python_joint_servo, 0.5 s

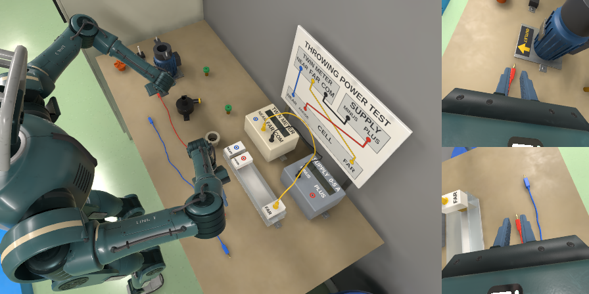R joints 88 14 -119 88 78 -100 -11, 445 -181 71, 1 -66 -75, -100 3 -4, 21. L joints 91 47 -124 95 62 -90 -31, 453 408 68, -1 66 -75, 100 4 3, 21. Torso joints 424. Base. Camera 287 -506 1031, 23 46 -85, 88 -47 -1
right.servo_j([1.527, 0.252, -2.078, 1.532, 1.353, -1.747, -0.191])
right.gripper.move(0.021)
left.servo_j([1.580, 0.824, -2.159, 1.658, 1.076, -1.573, -0.536])
left.gripper.move(0.021)
torso.move(0.424)
base.move(0.000, 0.000, 0.000)

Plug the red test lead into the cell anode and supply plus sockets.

right.servo_j([1.479, 0.191, -2.111, 1.456, 1.339, -1.768, -0.222])
left.servo_j([1.533, 0.782, -2.193, 1.626, 1.028, -1.585, -0.524])
